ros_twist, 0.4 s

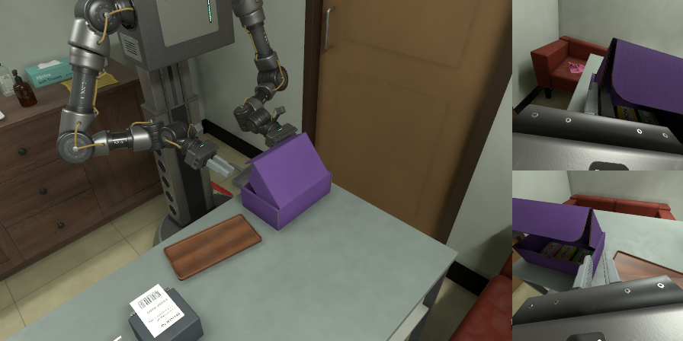R 455 -155 923, 90 26 -36, 35 -91 23, 20. L 524 105 895, 98 1 -18, 2 -100 2, 2. Base. Camera 1193 -676 1609, -60 52 -61, 68 73 -5

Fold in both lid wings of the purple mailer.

right_twist: {linear: {x: 0.008, y: -0.014, z: 0.081}, angular: {x: -0.43, y: 0.20, z: 0.59}}
right_gripper: {position: 0.020}
left_twist: {linear: {x: 0.000, y: 0.000, z: 0.000}, angular: {x: 0.00, y: 0.00, z: 0.00}}
left_gripper: {position: 0.003}
cmd_vel: {linear: {x: 0.000, y: 0.000}, angular: {z: 0.000}}
